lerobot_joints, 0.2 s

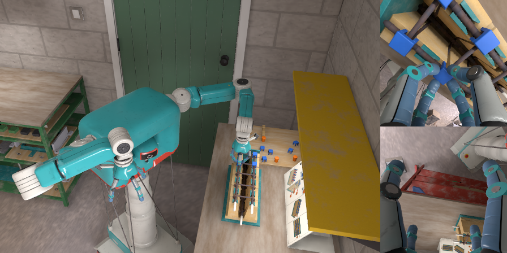R joints 113 83 -69 119 -52 103 157, 322 -267 369, 0 1 -100, 0 100 1, 126, tips 0 -73 123, 72 0 123, 0 72 123, -72 0 123. L joints 70 77 -60 119 -86 90 90, 406 309 153, 1 0 -100, 84 54 1, 19, tips 0 16 124, 17 0 124, 0 -17 124, -16 0 125. Torso joints 392. Base. Camera 1027 -716 1287, -53 58 -62, 73 69 1
{"right_j1.pos": 113.5, "right_j2.pos": 82.5, "right_j3.pos": -69.0, "right_j4.pos": 119.0, "right_j5.pos": -51.6, "right_j6.pos": 103.1, "right_j7.pos": 157.0, "right_grip.pos": 100, "right_thumb_x.pos": 0.0, "right_thumb_y.pos": -72.6, "right_thumb_z.pos": 123.2, "right_index_x.pos": 72.4, "right_index_y.pos": 0.0, "right_index_z.pos": 123.3, "right_middle_x.pos": 0.0, "right_middle_y.pos": 72.4, "right_middle_z.pos": 123.3, "right_ring_x.pos": -72.4, "right_ring_y.pos": 0.0, "right_ring_z.pos": 123.3, "left_j1.pos": 70.0, "left_j2.pos": 76.8, "left_j3.pos": -59.8, "left_j4.pos": 118.9, "left_j5.pos": -86.1, "left_j6.pos": 89.6, "left_j7.pos": 90.3, "left_grip.pos": 15, "left_thumb_x.pos": 0.0, "left_thumb_y.pos": 15.8, "left_thumb_z.pos": 123.9, "left_index_x.pos": 16.8, "left_index_y.pos": 0.0, "left_index_z.pos": 124.4, "left_middle_x.pos": 0.0, "left_middle_y.pos": -16.9, "left_middle_z.pos": 124.2, "left_ring_x.pos": -15.6, "left_ring_y.pos": 0.0, "left_ring_z.pos": 124.8, "t1.pos": 392.3, "forward.pos": 0.0, "left.pos": 0.0, "turn_left.pos": 0.0}

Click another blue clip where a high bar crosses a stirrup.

{"right_j1.pos": 113.5, "right_j2.pos": 82.6, "right_j3.pos": -69.0, "right_j4.pos": 119.0, "right_j5.pos": -51.6, "right_j6.pos": 103.1, "right_j7.pos": 157.0, "right_grip.pos": 100, "right_thumb_x.pos": 0.0, "right_thumb_y.pos": -72.5, "right_thumb_z.pos": 123.2, "right_index_x.pos": 72.3, "right_index_y.pos": 0.0, "right_index_z.pos": 123.3, "right_middle_x.pos": 0.0, "right_middle_y.pos": 72.3, "right_middle_z.pos": 123.3, "right_ring_x.pos": -72.3, "right_ring_y.pos": 0.0, "right_ring_z.pos": 123.3, "left_j1.pos": 69.9, "left_j2.pos": 76.8, "left_j3.pos": -59.8, "left_j4.pos": 118.9, "left_j5.pos": -86.1, "left_j6.pos": 89.5, "left_j7.pos": 90.3, "left_grip.pos": 2, "left_thumb_x.pos": 0.0, "left_thumb_y.pos": 6.8, "left_thumb_z.pos": 118.9, "left_index_x.pos": 2.8, "left_index_y.pos": 0.0, "left_index_z.pos": 116.4, "left_middle_x.pos": 0.0, "left_middle_y.pos": -1.9, "left_middle_z.pos": 116.2, "left_ring_x.pos": -0.6, "left_ring_y.pos": 0.0, "left_ring_z.pos": 115.8, "t1.pos": 392.3, "forward.pos": 0.0, "left.pos": 0.0, "turn_left.pos": 0.0}
